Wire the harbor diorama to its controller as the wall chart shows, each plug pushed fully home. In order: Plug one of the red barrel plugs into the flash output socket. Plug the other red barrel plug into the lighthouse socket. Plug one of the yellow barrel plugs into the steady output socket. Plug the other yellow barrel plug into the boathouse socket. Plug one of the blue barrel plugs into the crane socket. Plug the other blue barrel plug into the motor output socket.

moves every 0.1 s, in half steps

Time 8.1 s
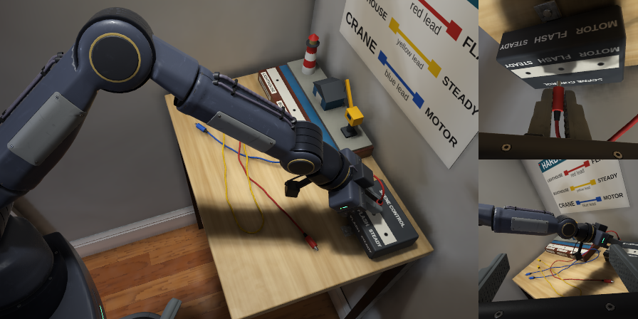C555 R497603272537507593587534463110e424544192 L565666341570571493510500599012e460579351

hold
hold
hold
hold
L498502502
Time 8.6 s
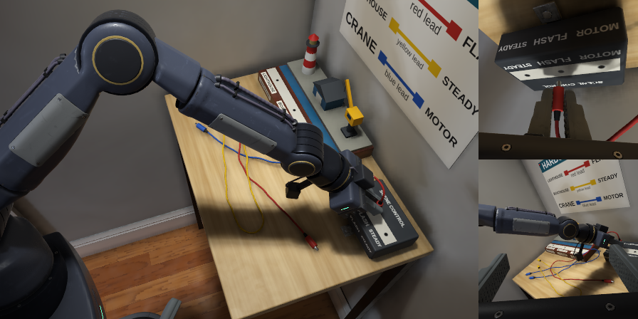C555 R497603272537507593587534463110e424544192 L565667341570571493510500600012e461580351

L498504502
L498508502
L498508500
L496510501
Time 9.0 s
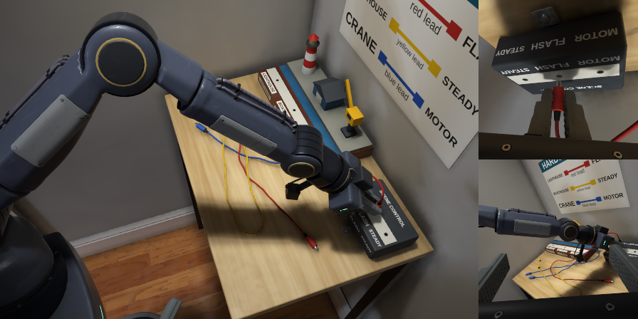C555 R497603272537507593587534463110e424544192 L566669341570571493510500600012e461581352

L496510499
L498512498
L500510498
L498512500
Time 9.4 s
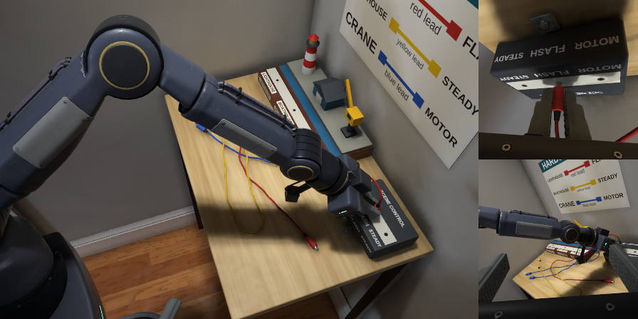C555 R496603272537507593587534463110e424544192 L565671341570571493510500600012e462582351

L498514500
L498518500
L498520500
L498524500
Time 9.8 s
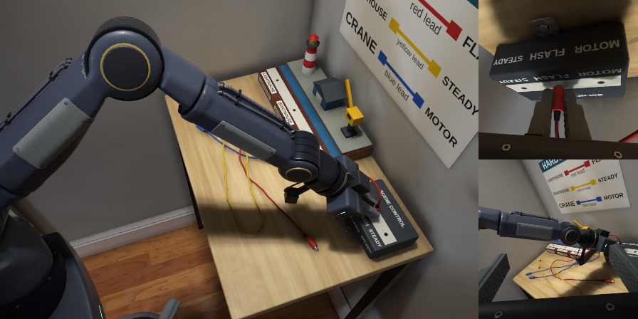C555 R496603272537507593587534463110e425544192 L565672341571570493510500600012e462582351

L498526500501500504500
L498526500
L496528501
L496534501
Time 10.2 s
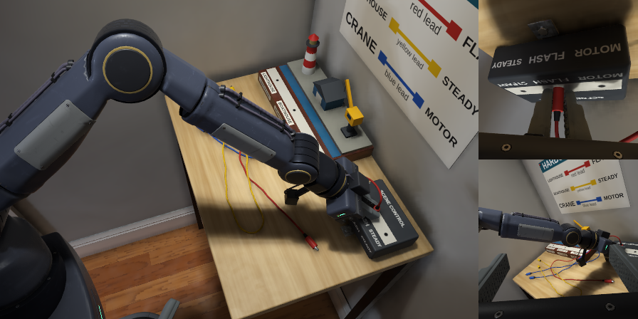C555 R496603272537507593587534463110e425544192 L566673341572569493510500600012e463583351

L498500500500500502500
hold
L496500501501500504500
L496500501500500502500
